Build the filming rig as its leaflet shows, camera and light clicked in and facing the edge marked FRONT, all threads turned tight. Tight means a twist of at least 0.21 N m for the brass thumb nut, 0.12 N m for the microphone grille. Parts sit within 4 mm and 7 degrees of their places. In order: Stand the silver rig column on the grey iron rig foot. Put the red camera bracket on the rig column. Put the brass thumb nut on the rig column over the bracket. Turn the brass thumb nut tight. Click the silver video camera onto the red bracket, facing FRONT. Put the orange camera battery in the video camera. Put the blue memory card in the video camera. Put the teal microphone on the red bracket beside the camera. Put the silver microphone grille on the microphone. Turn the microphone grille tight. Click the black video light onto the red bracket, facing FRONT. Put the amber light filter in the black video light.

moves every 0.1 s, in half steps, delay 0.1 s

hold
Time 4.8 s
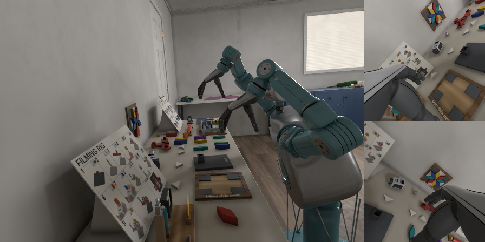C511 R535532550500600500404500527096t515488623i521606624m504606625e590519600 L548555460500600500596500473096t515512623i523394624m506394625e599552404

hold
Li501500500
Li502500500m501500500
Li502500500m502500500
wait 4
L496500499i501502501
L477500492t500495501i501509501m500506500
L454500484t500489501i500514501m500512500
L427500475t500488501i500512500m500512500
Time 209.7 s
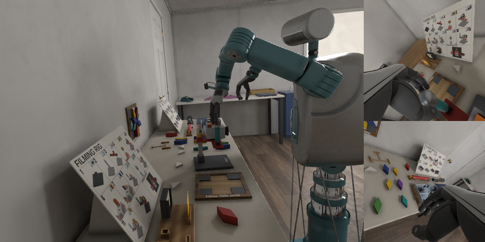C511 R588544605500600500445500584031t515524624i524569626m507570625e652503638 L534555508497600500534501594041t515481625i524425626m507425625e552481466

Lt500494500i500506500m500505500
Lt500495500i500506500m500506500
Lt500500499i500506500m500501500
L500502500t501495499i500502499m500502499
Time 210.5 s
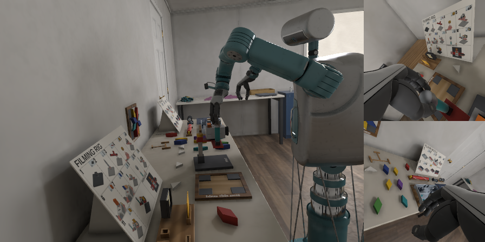C511 R588544605500600500445500584031t515524624i524569626m507570625e652503638 L534555508497600500536501593027t515474624i524433625m506431625e552481465

L500500500497596500500m500508497
L499500499497604500500t500484496i499508498e504484432
L499502499497604500500t501482495i499509498m500509497
L500502500497604500500t501480494i499510497m500510496
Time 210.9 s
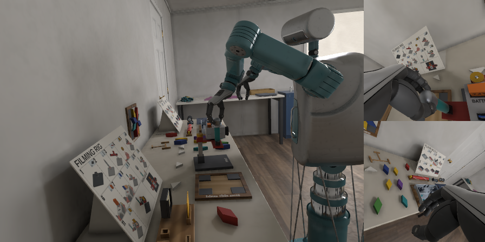C511 R589544605500600500445500584031t515524624i524569626m507570625e652503638 L534555508497600501588502548026t516474624i524434625m506431625e553478455

L500500500497604500500e506512401
L499502499497604500500
L499502499497604500500m500510497e516530394
L499502499497604500500
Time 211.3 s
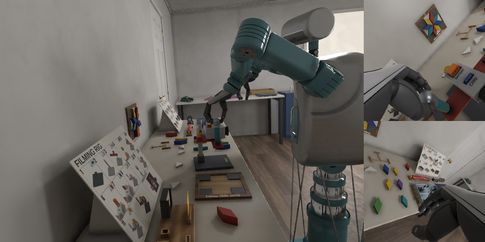C511 R589544605500600500445500584031t515524624i524569626m507570625e652503638 L534555508497600500596503473026t516474624i524434625m506432625e554481435

L499502499497596500500
L499502499497586500500
L497502500499580499500
L496502502499576499500e498534476
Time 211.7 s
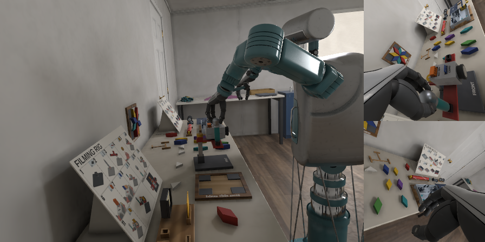C511 R589544605500600500445500584031t515524624i524569626m507570625e652503638 L535555508497600500557502418026t516474624i524434625m506432625e557488418

L497502500499574501500e486560486
L497502500499576501500e479572493
L497502497497586500500e472570512
L499502499494594500500
